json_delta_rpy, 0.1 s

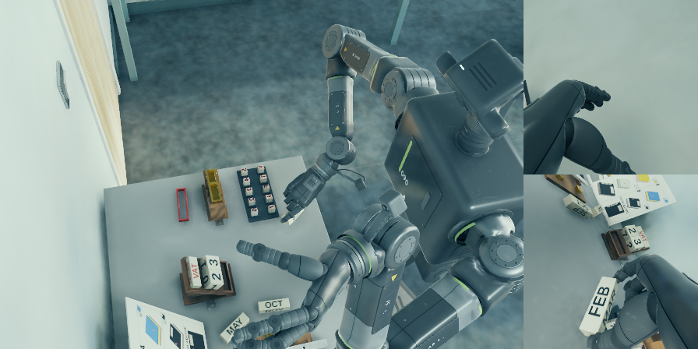R 262 -194 59, 39 -5 -92, 72 64 27, 53, tips 15 0 125, 15 91 126, 6 45 63, -10 42 56, -22 41 51. L 507 282 752, 96 -24 11, -23 -97 -9, 96, tips 15 12 123, 21 -106 124, 4 -106 125, -13 -107 122, -28 -104 102. Base. Camera 562 520 1354, -16 -54 -82, -97 23 3

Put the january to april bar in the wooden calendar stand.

{"right": {"position": {"x": 3.8, "y": 4.4, "z": -0.2}, "rotation": {"roll": 3.0, "pitch": 1.7, "yaw": -2.3}, "grip": 0.39}}
